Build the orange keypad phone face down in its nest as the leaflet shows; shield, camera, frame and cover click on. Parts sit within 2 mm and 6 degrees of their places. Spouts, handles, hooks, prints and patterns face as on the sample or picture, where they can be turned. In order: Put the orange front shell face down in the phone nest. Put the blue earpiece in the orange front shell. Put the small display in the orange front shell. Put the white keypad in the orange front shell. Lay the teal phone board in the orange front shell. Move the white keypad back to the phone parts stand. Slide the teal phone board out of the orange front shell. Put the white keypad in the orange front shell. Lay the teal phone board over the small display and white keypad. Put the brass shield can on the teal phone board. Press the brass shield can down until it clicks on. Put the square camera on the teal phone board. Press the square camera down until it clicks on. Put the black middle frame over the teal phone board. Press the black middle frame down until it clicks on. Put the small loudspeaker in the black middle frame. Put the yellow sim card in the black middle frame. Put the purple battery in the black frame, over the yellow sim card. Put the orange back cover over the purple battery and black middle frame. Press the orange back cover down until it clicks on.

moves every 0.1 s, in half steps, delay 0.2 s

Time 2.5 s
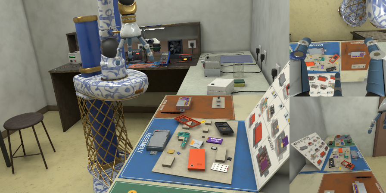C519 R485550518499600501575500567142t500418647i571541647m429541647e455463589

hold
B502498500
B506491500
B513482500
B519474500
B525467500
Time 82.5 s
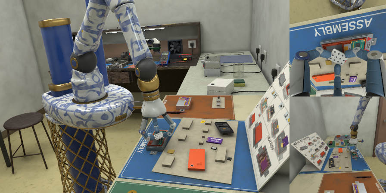C519 R504612454508600498583494556038t500474633i524513633m476514632e472478485

R505496498499494502500
R516490494499486502500
R535488490500468504500
R554494483498450508500i496499499
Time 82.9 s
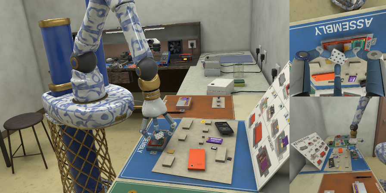C519 R507611453507600499578496563038t500474633i524513633m476514632e472478485

R565510479498438508500e541534488
R566526480500436509500
R557532482501448507500
R537528486500464504500
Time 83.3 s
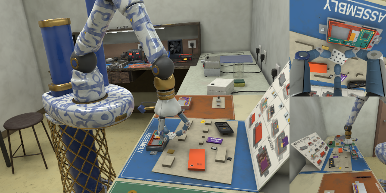C519 R518613449501600500547499588038t500474632i524513633m476514632e481485482

R519516493500480500500i496500498
R507506499
hold
hold
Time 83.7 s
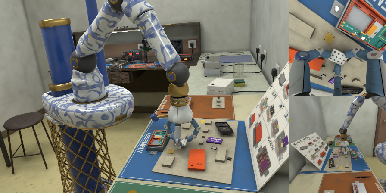C519 R524617447499600501531499595038t500474632i524514633m475513633e484490479

hold
R498504499
R500510500
R499514502
R499512502
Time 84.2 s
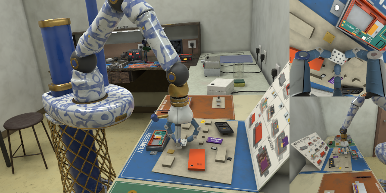C519 R524618447499600501531499595038t500474632i524514633m475513633e485491478

R500508500
R501506498
hold
hold
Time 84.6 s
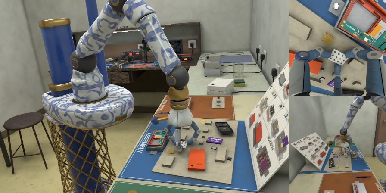C519 R524620448499600501531499595038t500474632i524514633m475513633e486492478

Ri497499499
hold
Rm503500499
Ri499500500m501500500
Rt500499500i501500500m499500500
Rt500498500i501501500m498501500
Rt500497500i502501500
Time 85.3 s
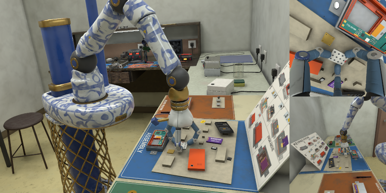C519 R524621448499600501531499595038t500474632i524514633m475514633e486492478

Rt500496500i503502500m497502500
Rt500496500
Rm499501500
hold
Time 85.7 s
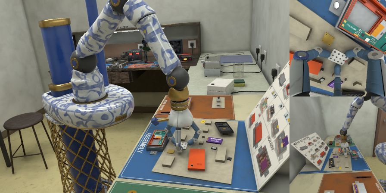C519 R524621448499600501531499595045t500470632i527515633m473515633e486492478

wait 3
R500498500
R500494500
R499490502
R499484502
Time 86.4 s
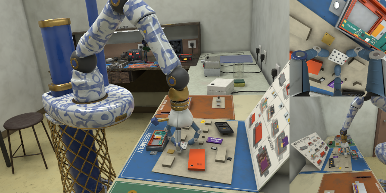C519 R524620448499600501531499595047t500468632i527516633m472516633e485492478

R500480500
R498482499
R498486499
hold
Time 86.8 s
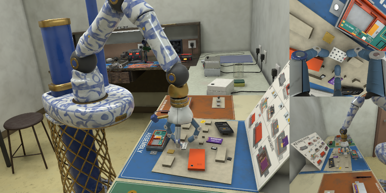C519 R524617448500600501531499595047t500468632i527516633m472516633e484489479

hold
hold
R499490502500502500500
R497480505500506500500
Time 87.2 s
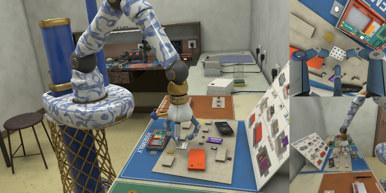C519 R524616448499600501531499595047t500468632i527516633m472516633e483489479

R487476518500518500500
R479478532500532500500
R470488546501546498500
R463498556503556499500
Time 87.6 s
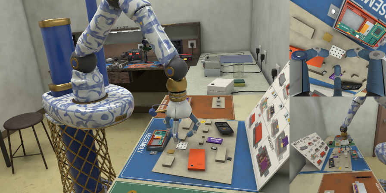C519 R521611451500600501544500590047t500468632i527516633m472516633e481484484

R461504555503558499500
R466508550503552499500
R474510537502538501500
R485508524502524501500
